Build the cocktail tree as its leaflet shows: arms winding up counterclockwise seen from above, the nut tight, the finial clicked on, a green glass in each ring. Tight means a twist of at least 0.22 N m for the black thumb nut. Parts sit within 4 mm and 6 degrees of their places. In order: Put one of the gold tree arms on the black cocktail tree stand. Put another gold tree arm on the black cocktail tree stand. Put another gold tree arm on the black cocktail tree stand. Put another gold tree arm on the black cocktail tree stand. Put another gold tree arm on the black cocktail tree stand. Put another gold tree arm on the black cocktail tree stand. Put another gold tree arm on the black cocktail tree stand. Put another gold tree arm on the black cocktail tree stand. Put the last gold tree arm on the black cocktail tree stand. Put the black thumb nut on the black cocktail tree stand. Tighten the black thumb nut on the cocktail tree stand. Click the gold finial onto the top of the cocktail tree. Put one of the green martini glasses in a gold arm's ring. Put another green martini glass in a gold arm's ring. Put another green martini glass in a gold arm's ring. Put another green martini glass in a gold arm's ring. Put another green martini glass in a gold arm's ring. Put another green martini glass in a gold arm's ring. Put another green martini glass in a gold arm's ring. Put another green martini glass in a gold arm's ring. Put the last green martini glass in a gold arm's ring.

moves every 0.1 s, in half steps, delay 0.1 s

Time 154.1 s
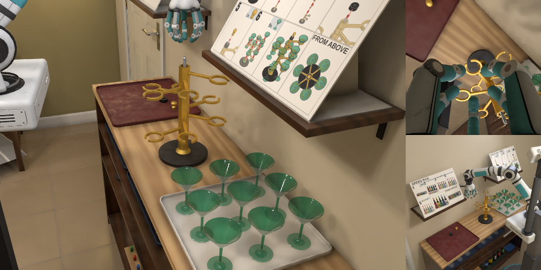C529 R488591582506599487512487402049t500468647i531490646m519526647r481526647l469490646e413505520

hold
R497508497e501510502
R497524497e501526502
R499538496e501540502
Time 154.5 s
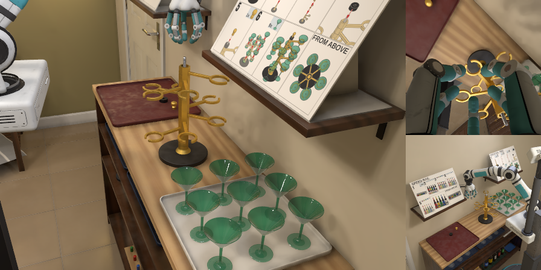C529 R488593582506599487511486402049t500468647i531490646m519526647r481526647l469490646e413506520

R499548496e503546503
R499546496e503544503
R499540496e501542502
R499536496e501542502
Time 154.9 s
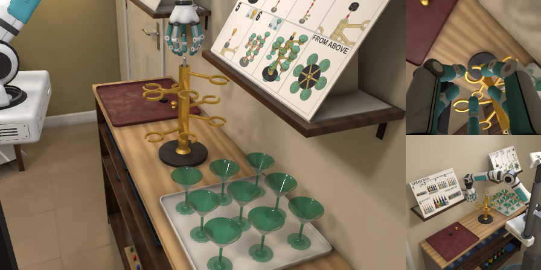C529 R488603582506599487511486402049t500468647i531490646m519526647r481526647l469490646e414515520

R497534497e501542502
R497522499e498538501
Re500522500
R499498496
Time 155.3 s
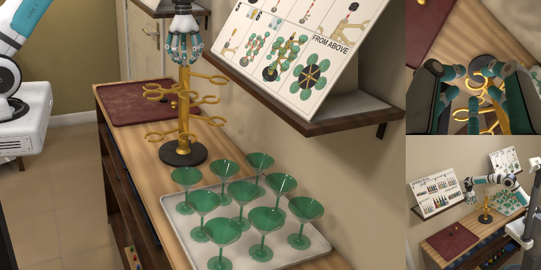C529 R488610582506599487511486402049t500468647i531490646m519526647r481526647l469490646e413523520

hold
hold
hold
R485512501504492499500
R472526504506482498500
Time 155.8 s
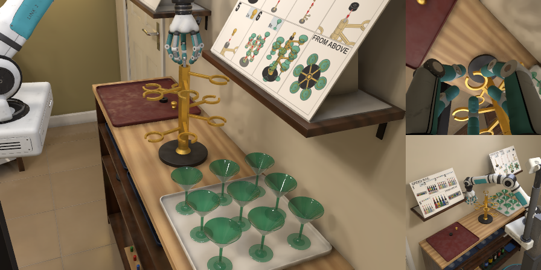C529 R488610582506599487511486402049t500468647i531490646m519526647r481526647l469490646e413524520

R460538506508474497500
R452548509509468495500
R449554512511466494500
R449554512509466495500
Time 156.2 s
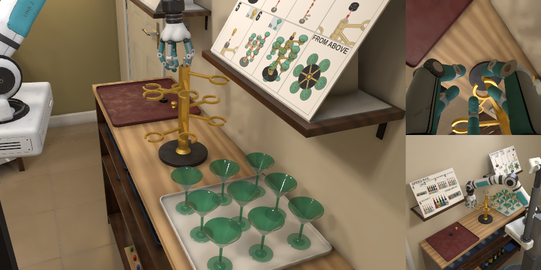C529 R480618584510599493529491405049t500468647i531490646m519526647r481526647l469490646e409520518

R450554516508466493500
R452556520508464493500
R451556524505464492500
R454556525504466492500
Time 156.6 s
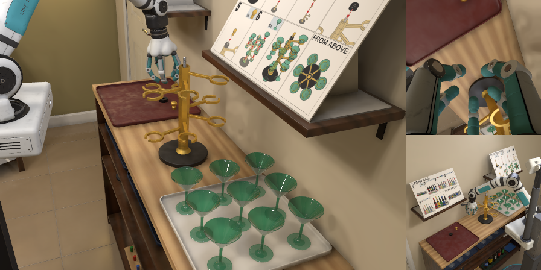C529 R470631589515599503553494416049t500468647i531490646m519526647r481526647l469490646e404518518

R457556533502466493500
R460556542501464491500
R465556551497464492500
R471556560495466493500
